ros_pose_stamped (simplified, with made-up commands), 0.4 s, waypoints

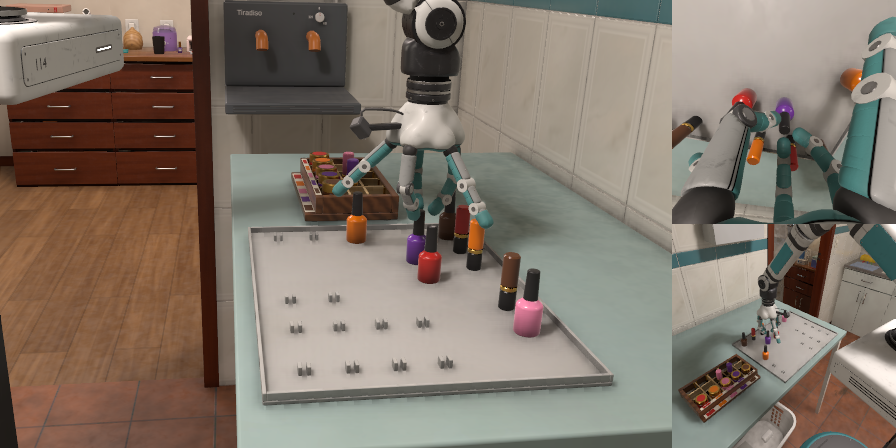R 614 125 88, 0 0 -100, 45 89 0, 24, tips 0 -20 146, 112 -37 129, 11 15 146, -12 16 146, -109 -35 133. Base. Camera 569 -847 394, -7 94 -33, 100 9 3
pose: {position: {x: 0.6137, y: 0.1251, z: 0.0885}, orientation: {x: 0.231, y: 0.973, z: -0.001, w: 0.001}}
gripper: {position: 0.0238}
thumb: {thumb_x: 0.0000, thumb_y: -0.0199, thumb_z: 0.1462}
index: {index_x: 0.1124, index_y: -0.0368, index_z: 0.1295}
middle: {middle_x: 0.0115, middle_y: 0.0154, middle_z: 0.1459}
ring: {ring_x: -0.0124, ring_y: 0.0165, ring_z: 0.1461}
little: {little_x: -0.1087, little_y: -0.0354, little_z: 0.1330}
base: {forward: 0.0000, left: 0.0000, turn_left: 0.000}

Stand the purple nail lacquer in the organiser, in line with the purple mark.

pose: {position: {x: 0.6135, y: 0.1253, z: 0.0781}, orientation: {x: 0.231, y: 0.973, z: -0.001, w: 0.002}}
thumb: {thumb_x: 0.0000, thumb_y: -0.0201, thumb_z: 0.1468}
index: {index_x: 0.1131, index_y: -0.0362, index_z: 0.1288}
middle: {middle_x: 0.0113, middle_y: 0.0161, middle_z: 0.1469}
ring: {ring_x: -0.0117, ring_y: 0.0157, ring_z: 0.1470}
little: {little_x: -0.1132, little_y: -0.0363, little_z: 0.1293}
base: {forward: 0.0000, left: -0.0001, turn_left: 0.000}
